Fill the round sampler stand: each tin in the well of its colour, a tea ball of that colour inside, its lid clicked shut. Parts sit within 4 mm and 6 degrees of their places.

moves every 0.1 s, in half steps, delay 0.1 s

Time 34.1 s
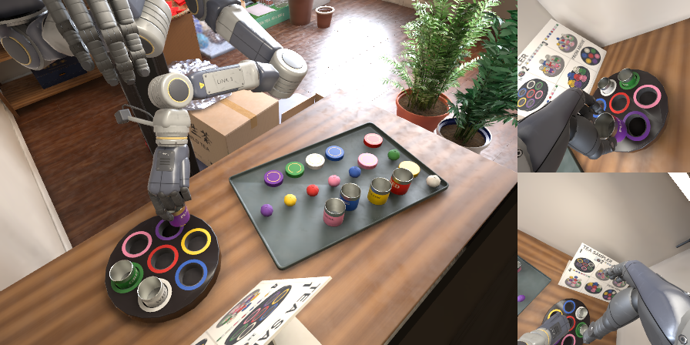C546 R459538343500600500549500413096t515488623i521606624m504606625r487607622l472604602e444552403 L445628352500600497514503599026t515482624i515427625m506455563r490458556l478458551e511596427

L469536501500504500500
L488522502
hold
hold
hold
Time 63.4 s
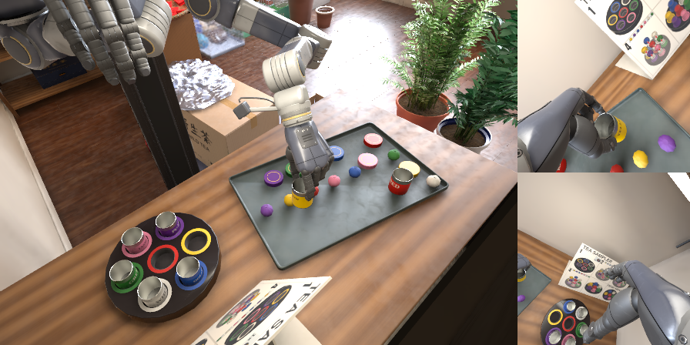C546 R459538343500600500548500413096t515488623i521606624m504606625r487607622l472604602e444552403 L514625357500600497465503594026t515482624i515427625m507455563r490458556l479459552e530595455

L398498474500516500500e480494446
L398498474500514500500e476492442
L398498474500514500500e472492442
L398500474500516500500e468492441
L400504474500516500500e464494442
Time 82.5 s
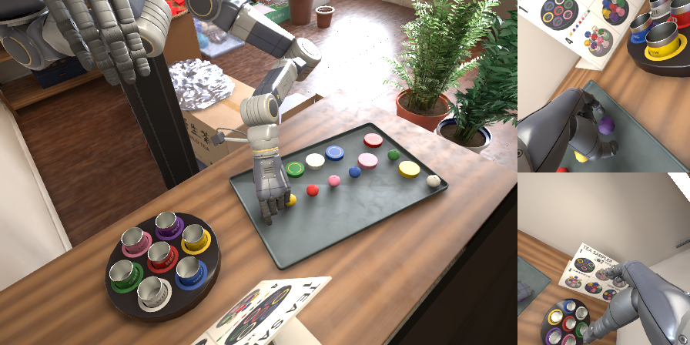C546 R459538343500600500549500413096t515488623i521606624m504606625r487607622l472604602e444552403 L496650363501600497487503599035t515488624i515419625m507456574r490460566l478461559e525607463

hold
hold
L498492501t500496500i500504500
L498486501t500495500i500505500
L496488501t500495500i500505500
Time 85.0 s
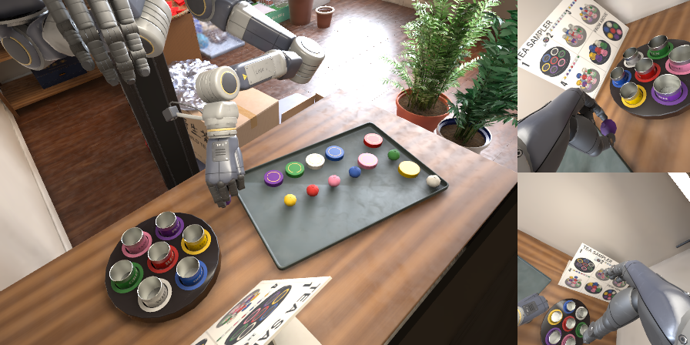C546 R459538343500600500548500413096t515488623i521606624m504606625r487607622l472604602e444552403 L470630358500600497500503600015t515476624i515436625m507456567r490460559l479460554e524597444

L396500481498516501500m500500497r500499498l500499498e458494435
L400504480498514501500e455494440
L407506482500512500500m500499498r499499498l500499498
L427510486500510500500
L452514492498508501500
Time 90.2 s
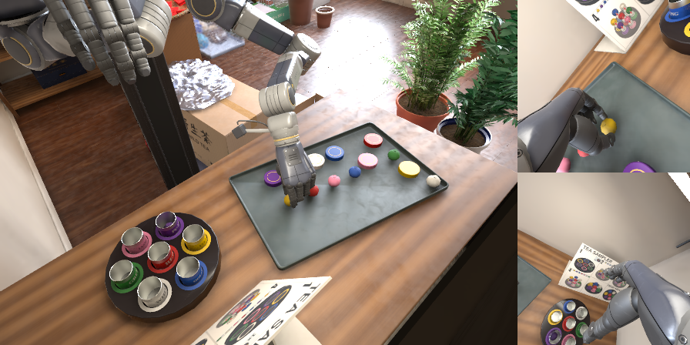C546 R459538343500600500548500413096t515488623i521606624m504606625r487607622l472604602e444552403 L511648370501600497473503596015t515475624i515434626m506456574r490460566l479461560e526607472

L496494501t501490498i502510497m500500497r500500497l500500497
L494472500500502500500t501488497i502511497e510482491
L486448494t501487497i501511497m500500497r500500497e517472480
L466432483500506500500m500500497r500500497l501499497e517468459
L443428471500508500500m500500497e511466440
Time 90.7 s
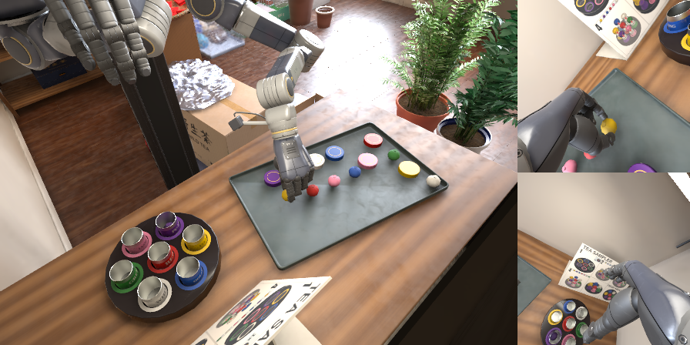C546 R459538344499600500549500413096t515488623i521606624m504606625r487607622l472604602e444552403 L509641369501600497474503597013t515474624i516435625m506456571r490460563l479461557e528604470

L421442461500512500500m500500497r500500497e503470426
L409464454500514500500m500500497r500500497l500500498e489478416
L404480451500514500500e481484416
L402492450500516500500m500500497r500499497l500500498e473488418
L402498450498516501500e466490420
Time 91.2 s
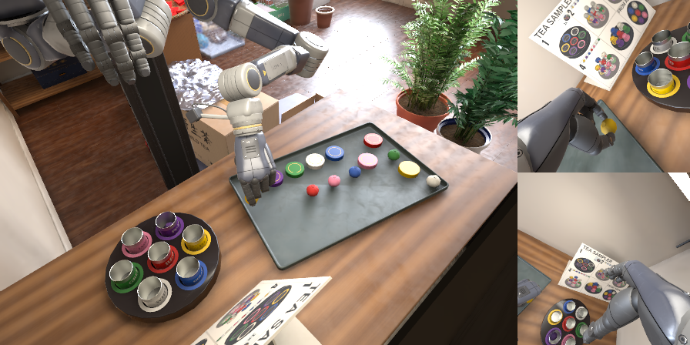C546 R459538343500600500548500413096t515488623i521606624m504606625r487607622l472604602e444552403 L486630357501600497487503599013t515474624i515435625m506456566r490460558l479460553e527597450

L402500450498514501500m500500497l500499498e461490424
L404502451500514500500e455490428
L410506456500514500500m500499498r499499499e451492433
L430510467498510501500e462498455
L453512476498508501500
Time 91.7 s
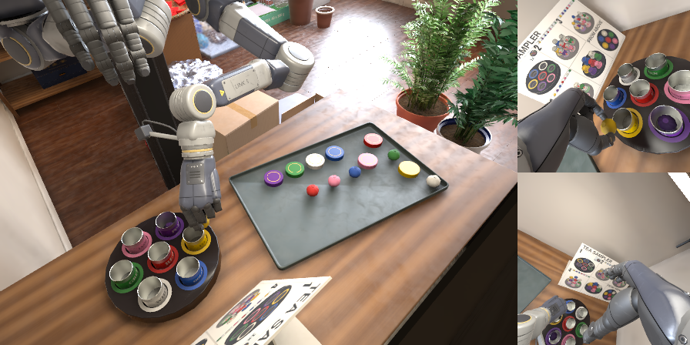C546 R459538343500600500548500413096t515488623i521606624m504606625r487607622l472604602e444552403 L460631344500600498500502600014t515474624i515435625m506456563r490458556l478459551e516594429

L476508490
hold
hold
hold
hold
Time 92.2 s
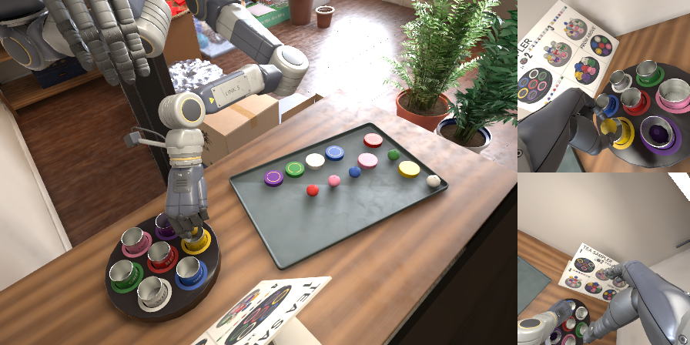C546 R459538343500600500549500413096t515488623i521606624m504606625r487607622l472604602e444552403 L456632342500600497503503600014t515474624i515435625m506455562r490458556l478459551e512594426

hold
L500506500
L500514500498500499500
L500514500
L499510502t500491498i501508498r500499500l500499500
L499506502t500497499i500503499l500499500
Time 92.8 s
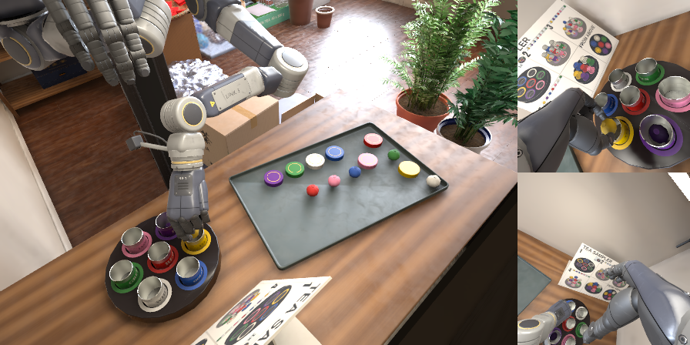C546 R459538343500600500548500413096t515488623i521606624m504606625r487607622l472604602e444552403 L456635342500600496503504600014t515474624i515435625m506455562r490458556l478459551e512595426

L498504501t500501500i500499500r500501500l500501500
Lt500502500i500498500r500501500l500501500
Lt500503500i500497500
L499500502t500504500i500496500
L503498503t500504500i500497500
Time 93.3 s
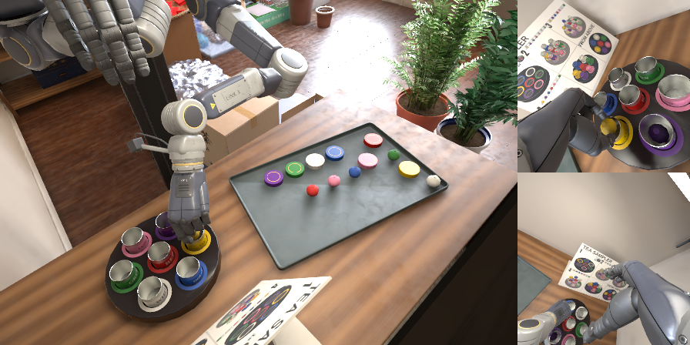C546 R459538343500600500548500413096t515488623i521606624m504606625r487607622l472604602e444552403 L456636342500600496503504600017t515476624i515432625m506455562r490459556l478459551e511596426

L519492513500496500500i500497500m500500501
L540484523500492500500t501500500m500501505r500501502l501502502
L565484535500488500500t500499500m500502507r500501506l501501505e538500543
L582490544500484500500t500501500i500497500m500501509r500501505e544502558
L590494550500484500500l501500503e543508568
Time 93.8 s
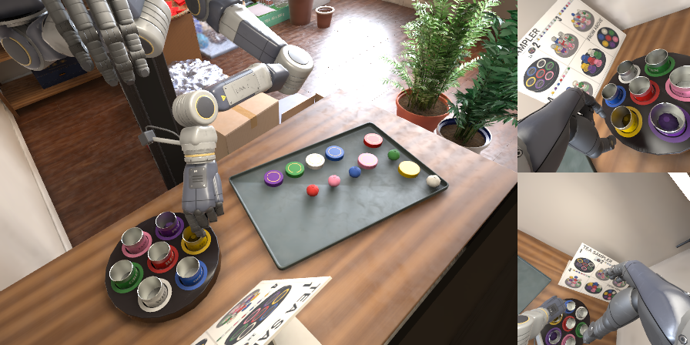C546 R459538343500600500549500413096t515488623i521606624m504606625r487607622l472604602e444552403 L465634346500600496497504600022t515479624i515428625m506456567r490460558l478461553e517596432

L592498550500484500500m500499504r500500502l500500502e538510572
L592498550502482499500m500500502r500500502e532508572
L590498550502482499500r500500502l500500502e528506571
L590500548500484500500m500500501r500500502e524506572
L592500548499484498500r500500502l501500502e517506572
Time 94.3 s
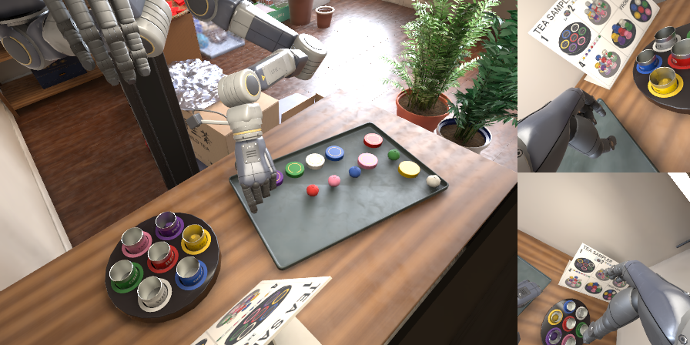C546 R459538343500600500549500413096t515488623i521606624m504606625r487607622l472604602e444552403 L491633360501600496481504598024t515480624i515426625m506457573r490460563l478461557e527599453

L592500550501482498500r500500502e512504569
L590506548502482499500e508504569
L585514546500484500500r500500501l500500501e501508565
L577522542500486500500e496510557
L555530530500490500500
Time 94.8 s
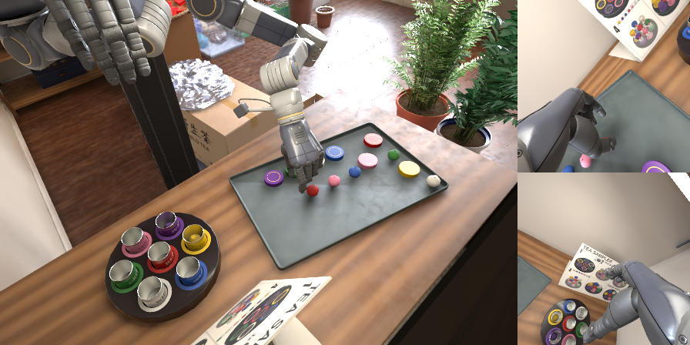C546 R459538343500600500548500413096t515488623i521606624m504606625r487607622l472604602e444552403 L517635373502600496465504594024t515480624i515426625m506457574r490460566l479461559e530601473

L530532518501494498500
L511520507
hold
hold
hold
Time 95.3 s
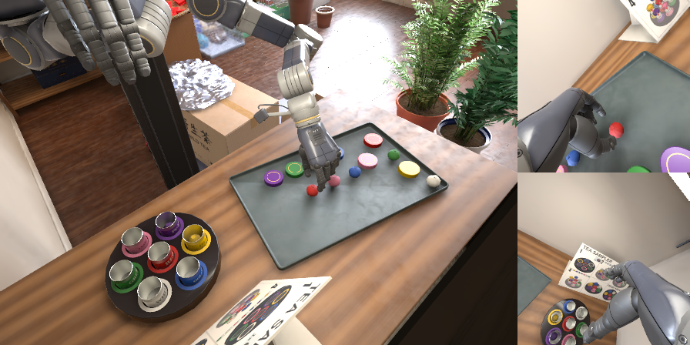C546 R459538343500600500548500413096t515488623i521606624m504606625r487607622l472604602e444552403 L526641377502600497460504592024t515480624i515426625m506457574r490460566l479461560e529604480

L499510502501500502500
L497522503
L496528501
L496526501t500496500i500504500
L498520501i500505500
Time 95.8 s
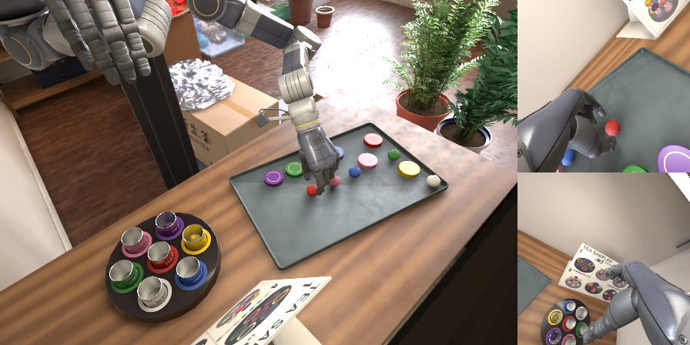C546 R459538343500600500549500413096t515488623i521606624m504606625r487607622l472604602e444552403 L525645377501600497460503592024t515480624i515426625m506457574r490460566l479461560e528606480

L498512501t500496500i500505500
Lt500496500i500505500
Li500505500
Lt500497500i500505500
Lt500499500i500501500
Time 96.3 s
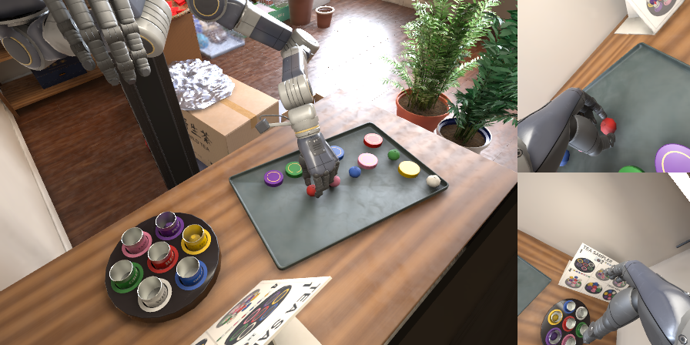C546 R459538343500600500548500413096t515488623i521606624m504606625r487607622l472604602e444552403 L525649377501600497460503592016t515475624i515432626m506457574r490460566l479461560e526607481

Lt500497499i500504499l500500499
L496494501t500492498i501508497m500500498r500500497l500500498
L494474500t501489498i502512497m500500497l501500497
L486448496500502500500m500500497r500500497e519474486
L466432483500506500500t501489498m500500497r500500497l501499497e524464468
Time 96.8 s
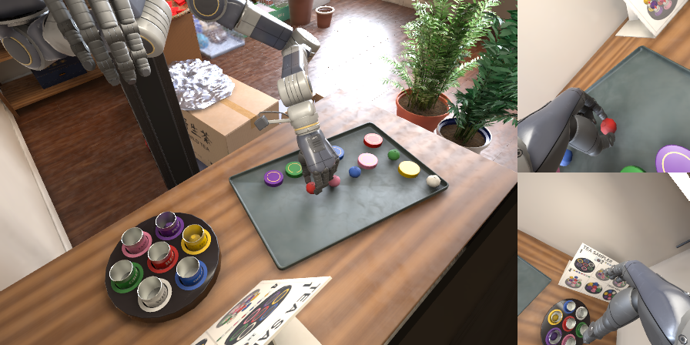C546 R459538343500600500548500413096t515488623i521606624m504606625r487607622l472604602e444552403 L525645377502600497460504592014t515474624i515434625m507456572r490460563l479461557e527606480

L443428471500510500500m500500497r500500497e521466450
L423442460500514500500t501489497m500500497l500500498e512474436
L409464454500516500500m500500497r500500497l500500498e505480427
L404480451500516500500e495486422
L404490451500518500500m500500497r500499497l500499498e487492422
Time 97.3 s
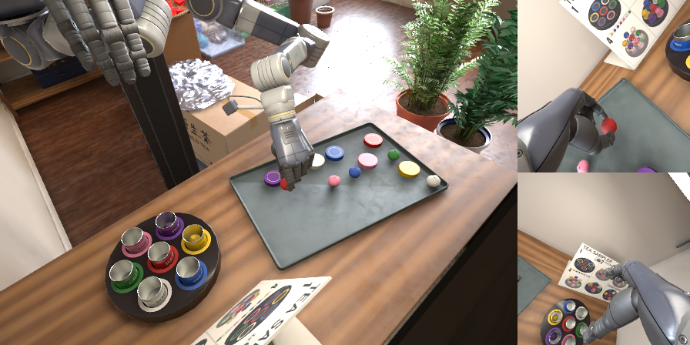C546 R459538343500600500548500413096t515488623i521606624m504606625r487607622l472604602e444552403 L506630367501600496472504596013t515474624i516434625m507456567r490460560l479460554e531598466

L403496450500518500500e481494422
L402498450498518501500m500500497l500499498e476492421
L402498450498518501500e471490423
L402500450500518500500m500499498r500499499e464490423
L402498450500518500500e459490425
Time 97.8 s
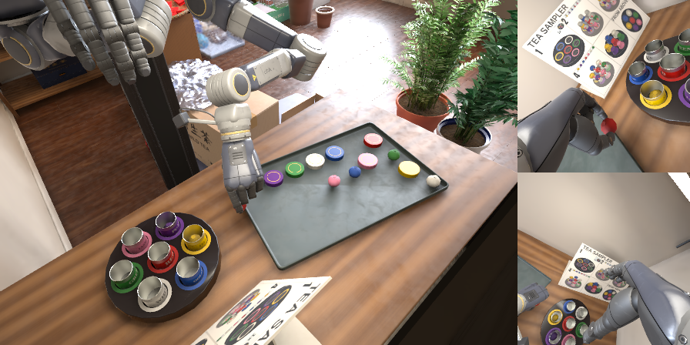C546 R459538343499600500548500413096t515488623i521606624m504606625r487607622l472604602e444552403 L479630353500600497489503599013t515474624i516434625m507456564r490459557l478459552e525596444

L402498452498516501500e455488428
L404500451498516501500r499499499l500499499e450486431
L404500451498518501500e444486433
L407502453500518500500e440488439
L412506456500516500500e438490447
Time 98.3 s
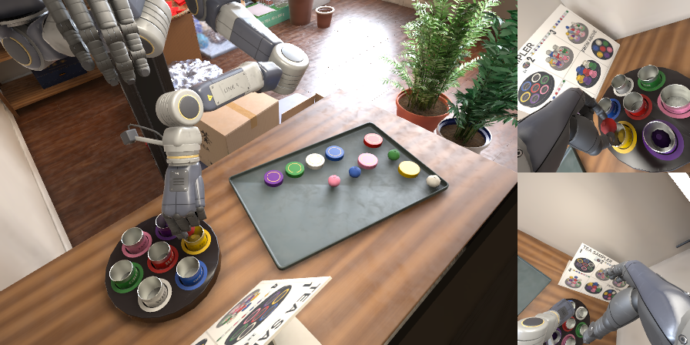C546 R459538343500600500548500413096t515488623i521606624m504606625r487607622l472604602e444552403 L452630339499600497505503600014t515474624i516434625m507455563r490458556l478458551e512592424

L431510464498512501500e449494463
L454514478498508501500e466498477
L478508490498504501500e482502489
L496502499
hold
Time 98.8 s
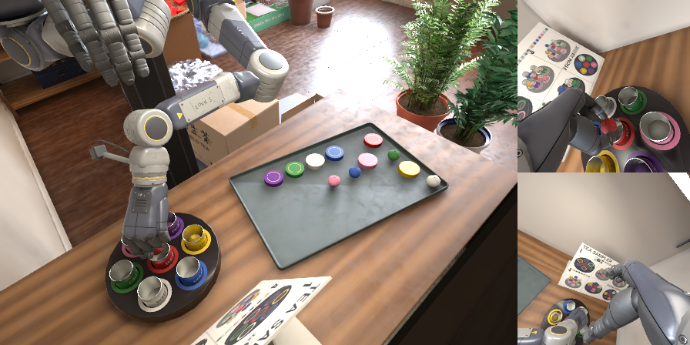C546 R459538343500600500549500413096t515488623i521606624m504606625r487607622l472604602e444552403 L439633332499600497514503599014t515473624i516434625m507455563r490458556l478458551e500590415

hold
hold
hold
L499506502
L499512502
L499512502
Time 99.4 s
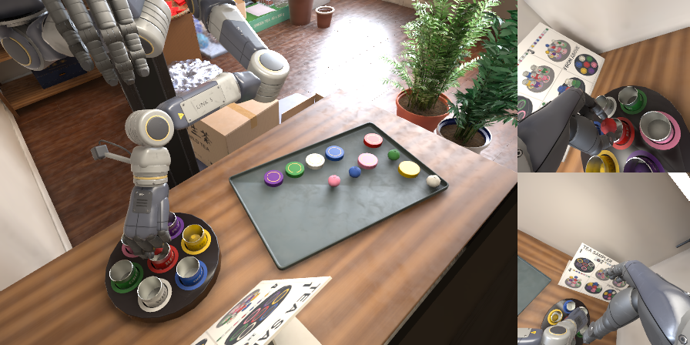C546 R459538343500600500548500413096t515488623i521606624m504606625r487607622l472604602e444552403 L439633333499600496514504599014t515473624i516434625m507455563r490458556l478458551e500591415

L499508502t501492498i500508498r500499500
L501506502t500497499i500503499r500499500
L501504502t500501500i500499500r500501500
Lt500502500i501498500r500501500
Lt500503500i501497500
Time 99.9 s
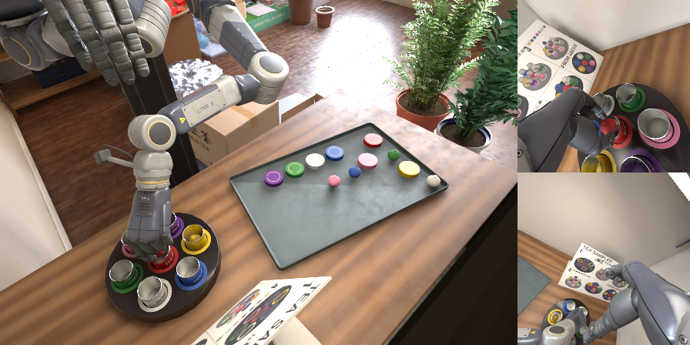C546 R459538343500600500548500413096t515488623i521606624m504606625r487607622l472604602e444552403 L439636333499600496514504599015t515475624i515433625m507455563r490457556l478458551e500592416

Lt500503500i500497500
L501496504i500497500m500500501r500500501l500500501
L519490513500496500500i500497500m500501505r500501502l500502504
L540484523500492500500i500498500m500502507r500501506l501502506
L567486534500486500500m500502508r500501505l501501503e548502536
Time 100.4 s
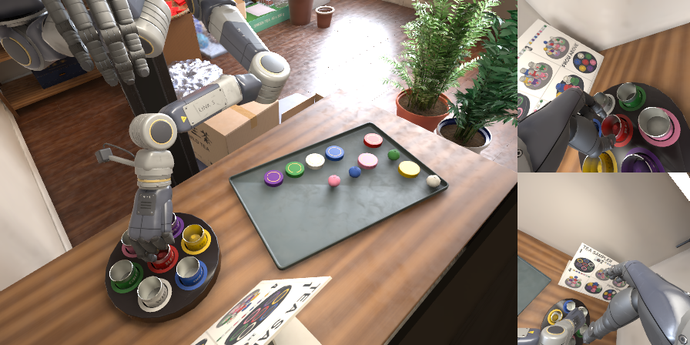C546 R459538343500600500548500413096t515488623i521606624m504606625r487607622l472604602e444552403 L441635334499600496513504599021t515478624i516429625m507456564r490458557l478458552e501592417

L585490546500484500500t500503500i499497500m500500506l501502503e558504547
L590494550500482500500m500499504r500500502l501502503
L593498552502482499500r500500502
L593498552502482499500m500500502r500500502l500500502e549512565
L592498550501482498500r500500502e545508566
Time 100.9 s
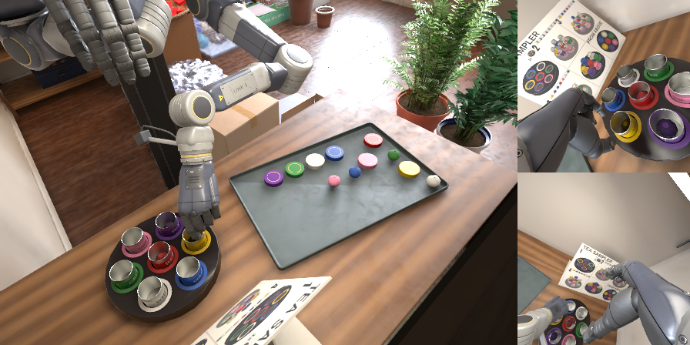C546 R459538343500600500549500413096t515488623i521606624m504606625r487607622l472604602e444552403 L464633345500600496497504600024t515480624i515426625m507457573r490460563l479462558e516595431

L592500550501482498500r500500502l500499501e539508568
L590500550500482500500r500500502e534510571
L590500550500482500500e528508573
L592498550502482499500e523506570
L592498550502482499500e519504570
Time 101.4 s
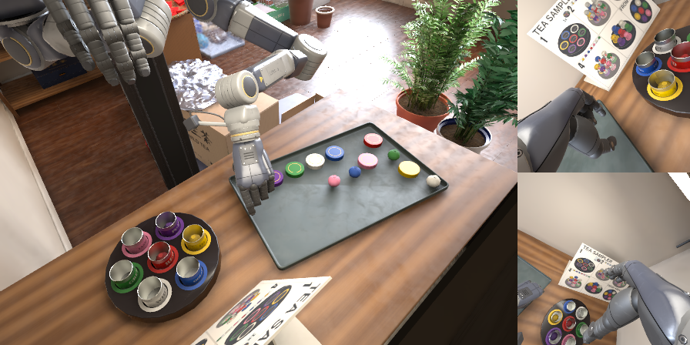C546 R459538343500600500548500413096t515488623i521606624m504606625r487607622l472604602e444552403 L490633358501600496480504598025t515481624i515425625m507457574r490460566l478461559e527598451

L590500548502482499500e514504569
L590500548499482498500e511500566
L592500550499480498500
L592500550502480499500
L590504548502482499500
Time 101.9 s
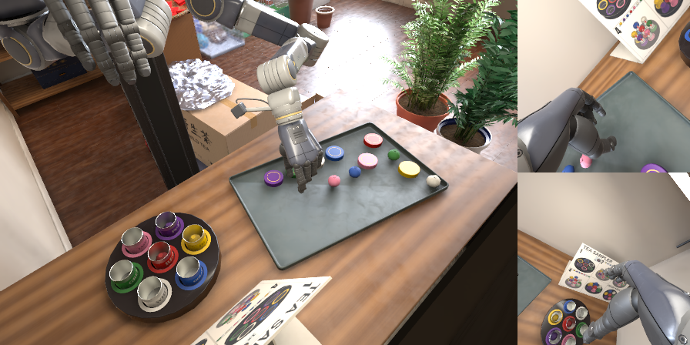C546 R459538343500600500549500413096t515488623i521606624m504606625r487607622l472604602e444552403 L516633372502600496462504593025t515481624i515425625m507457574r490460566l478461559e531600471

L585514546500484500500e497502553
L577522542500484500500e493504548
L555528530499488498500e490510530
L529532519499494498500
L511520509
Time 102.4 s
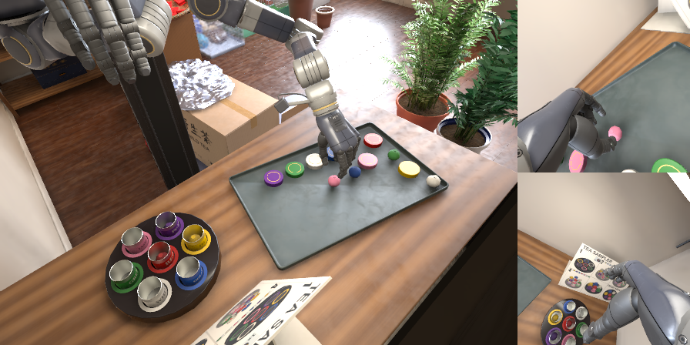C546 R459538344500600500548500413096t515488623i521606624m504606625r487607622l472604602e444552403 L539638383502600497449504586025t515481624i515425625m507457574r490460566l478461559e530601485

L501506502500498500500
hold
hold
L498510499
L498522499502502499500
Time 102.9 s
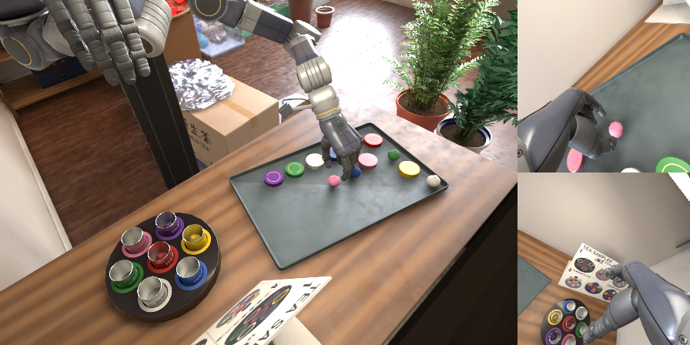C546 R459538343500600500548500413096t515488623i521606624m504606625r487607622l472604602e444552403 L540641384502600497448504585025t515481624i515425625m507457574r490460566l478461559e529603486

L496526499
L496524501t500496500i500504500
L498518501i500505500
L498510501t500496500i500505500
L498504501t500497500i500505500
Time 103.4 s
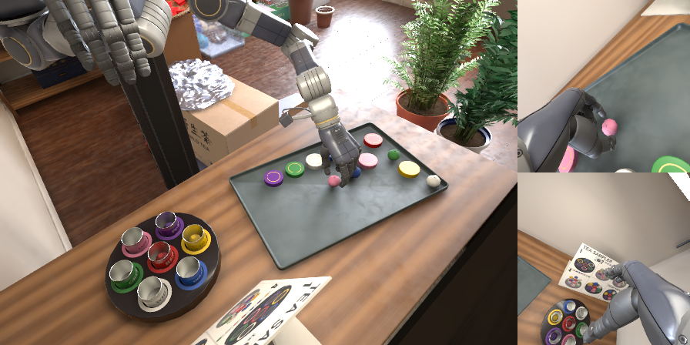C546 R459538343500600500548500413096t515488623i521606624m504606625r487607622l472604602e444552403 L540648384502600498448503586021t515478624i515428625m507457574r490460566l478461559e527606486

Lt500497500i500505500
Lt500497500i500505500
L496498501t500497500i500505500
Lt499500500i500502500
L496496501t500496499i501506498m499500499r500500499
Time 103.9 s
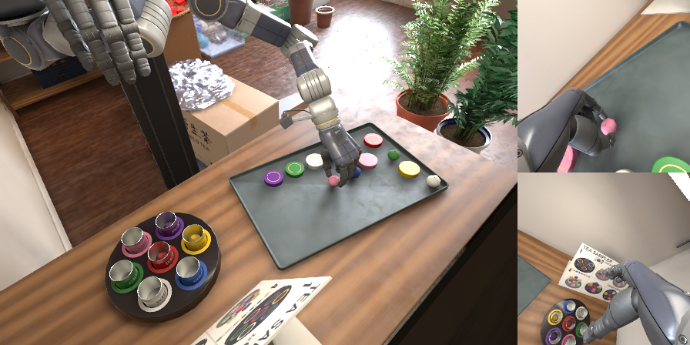C546 R459538343500600500548500413096t515488623i521606624m504606625r487607622l472604602e444552403 L540648384502600498448503586015t515475624i515434626m507457574r490460566l478461559e526606486

L494476500t501491498i502510497m500500497r500500497l501500497
L489450497t502488498i502511497e516476491
L467434489499506498500t501488497i501509497m500500497r500500497e522468483
L446428481500510500500i501510497m500500497r500500497l501500498e522470470
L425442474500512500500m500500497l501500498e517478459
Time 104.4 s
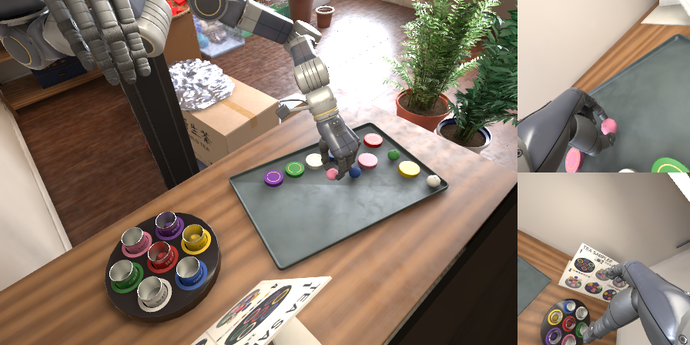C546 R459538343500600500548500413096t515488623i521606624m504606625r487607622l472604602e444552403 L537639383502600497450504587013t515474624i516435625m507457572r490460563l479461557e529602485

L412460470500516500500m500500497r500500497l500500498e511484453
L405478468500518500500t501489498m500500497r500500497l500500498e505492446
L402490467500516500500e501496441
L402496465500516500500m500500497r500499497l500499498
L402498465500518500500
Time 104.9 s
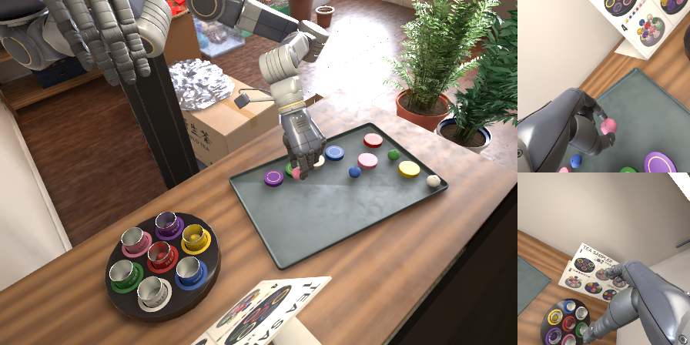C546 R459538343500600500548500413096t515488623i521606624m504606625r487607622l472604602e444552403 L514630374502600497463504593013t515474624i515435625m507457567r490460559l479461554e532598472

L400498465500518500500m500500497l500499498
L402498467500518500500e486494431
L402498467500518500500m500499498r500499499l500499499e483490430
L402498467500516500500e476494428
L402498465498516501500e470496428
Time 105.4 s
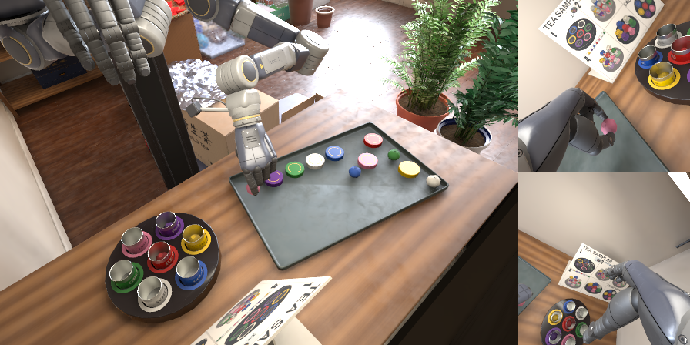C546 R459538343500600500548500413096t515488623i521606624m504606625r487607622l472604602e444552403 L487630365502600497479503598013t515474624i515435625m507456563r490459557l478459551e528598453

L402498465498518501500m500499500r499498499l500499500e466494429
L400500467500518500500e462492430
L402500467500518500500e457490432
L402498467498516501500e451490435
L402498467498516501500e448488436
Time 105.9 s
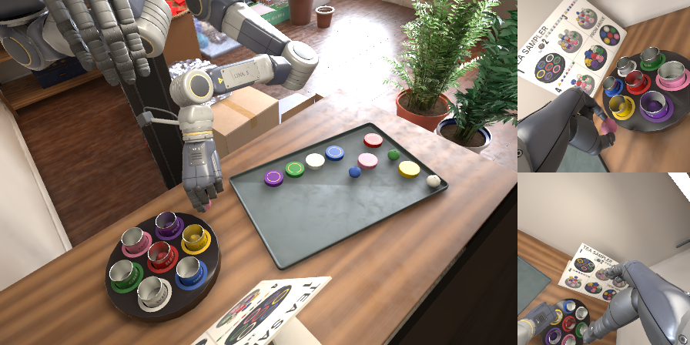C546 R459538343500600500548500413096t515488623i521606624m504606625r487607622l472604602e444552403 L459630355501600497496503600014t515474624i515435625m507455563r490457556l478458551e517595432

L402498467500518500500e444486439
L402500467501518502500e440488445
L407502467499516502500e438490452
L414506469498516501500e440492460
L433510478498512501500e452496471
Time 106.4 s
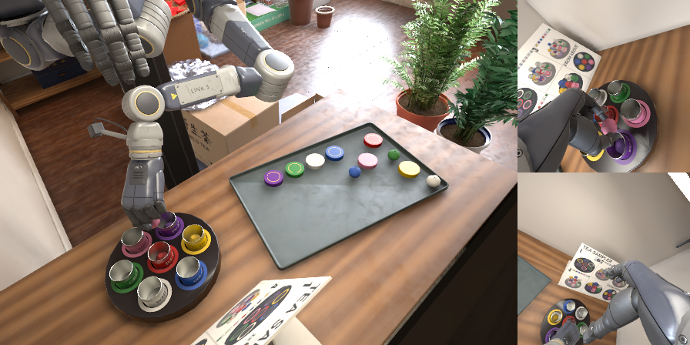C546 R459538343500600500548500413096t515488623i521606624m504606625r487607622l472604602e444552403 L433630346500600497512503599014t515474624i515435625m507455563r490457556l478458551e501592416

L454514487498508501500
L477510494
hold
hold
hold
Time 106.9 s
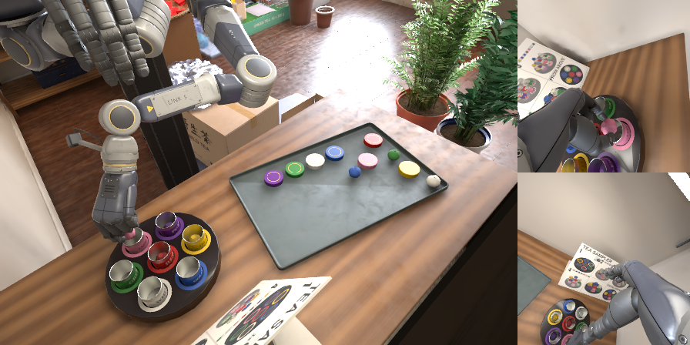C546 R459538343500600500548500413096t515488623i521606624m504606625r487607622l472604602e444552403 L422633342500600497519503598014t515474624i515435625m507455563r490457556l478458551e493591412

L501498502
L501498502
L502498501
hold
hold
hold
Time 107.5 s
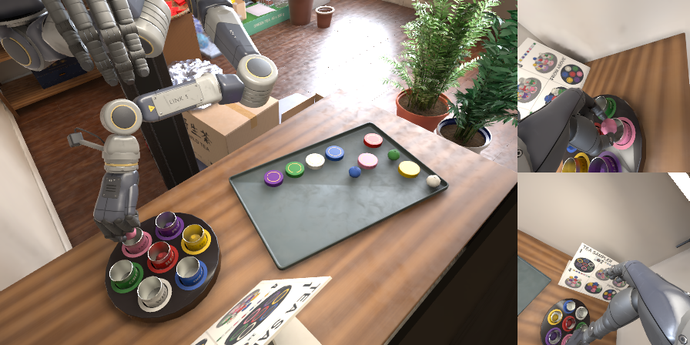C546 R459538343500600500548500413096t515488623i521606624m504606625r487607622l472604602e444552403 L422632342500600497519503598014t515474624i515435625m507455563r490457556l478458551e493591412

L499506502
L499514502
L499514502
L499512502t501491498i501508498
L499508502t500497499i500503499
Lt500501500i500499500
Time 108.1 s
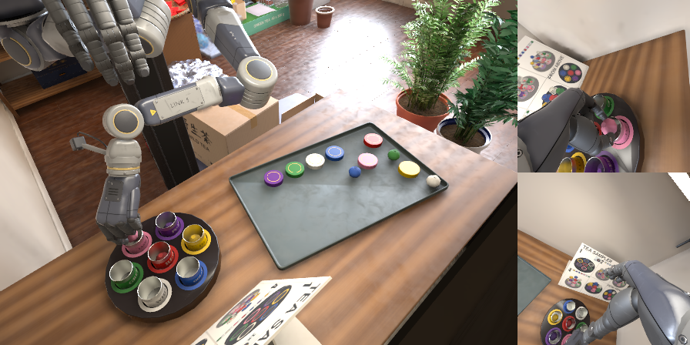C546 R459538343500600500548500413096t515488623i521606624m504606625r487607622l472604602e444552403 L422635342500600497518503598014t515474624i515435625m507455563r490457556l478458551e493593413

Lt500502500i500498500
Lt500503500i500497500
Lt500504500i500497500
L503498503t500503500i500497500m500500501r500501501l500500501
L522490510500496500500t500501500i500497500m500501505r500502504l501502503
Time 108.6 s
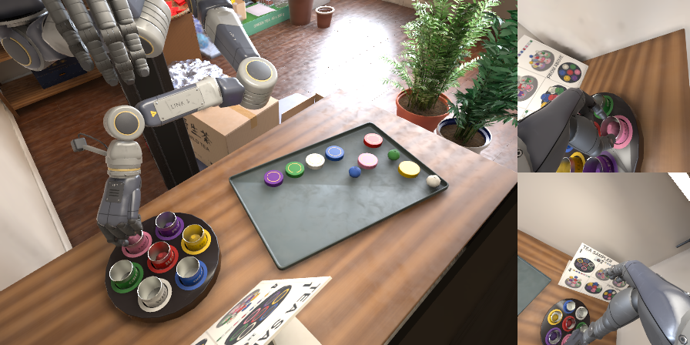C546 R459538343500600500548500413096t515488623i521606624m504606625r487607622l472604602e444552403 L422636342500600497518503598019t515477624i515432625m507455563r490457556l478458551e493593413

L546484520500492500500m500500506r500501503l501503504
L572484531500486500500m500500506r500502506l501501503e553502532
L591490538500482500500t500502500i500497500m500500506r500500504l500500502e566506545
L599496539500482500500m500500502r500501503l500500502e567512555
L600500541502482499500m499500502r500500502e562514561
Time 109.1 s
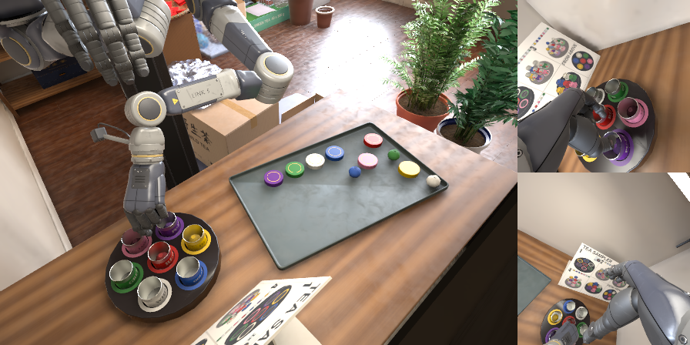C546 R459538343500600500549500413096t515488623i521606624m504606625r487607622l472604602e444552403 L437633348500600496509504600022t515479624i515428625m507456570r490459562l478460555e505594420

L600498541502480499500m499501502r500500502l500500502e557512564
L600500541500480500500r500500502e552512570
L599500539500482500500m500500502r500500502l501500502e547512572
L599500539502482499500m500500501e541510573
L599500539502482499500r500500501e536504573
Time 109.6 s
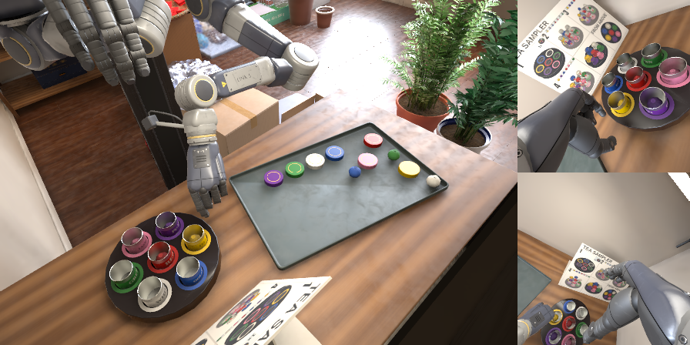C546 R459538343500600500549500413096t515488623i521606624m504606625r487607622l472604602e444552403 L466633358500600496490504599024t515480624i515426625m506457574r490459565l478460558e521598439

L599498539501480498500l500501501
L599498539501480498500
L599500539500482500500e520502575
L599500539500482500500e518498574
L599498539500480500500e512498569
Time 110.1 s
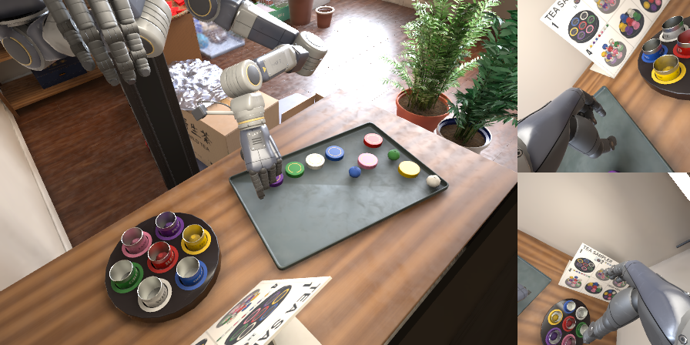C546 R459538343500600500549500413096t515488623i521606624m504606625r487607622l472604602e444552403 L495633369501600496472504596024t515480624i515426625m506457574r490459565l478461559e529600461

L597498540500480500500e507498565
L599498539501482498500e503496560
L599498539501482498500e502496554
L599498539500480500500e500496548
L599500539500480500500e499496544
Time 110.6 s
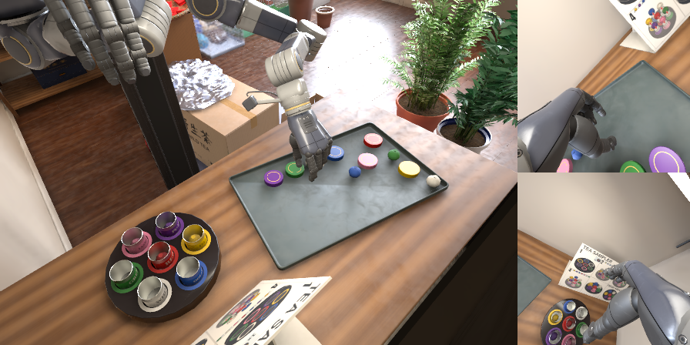C546 R459538343500600500549500413096t515488623i521606624m504606625r487607622l472604602e444552403 L523633379502600497455504589024t515480624i515426625m506457574r490459565l478461559e531600479

L597504538500482500500e497494539
L594514536500482500500e495498531
L588522534499482498500e493504525
L560530526499488498500
L532532516499494498500
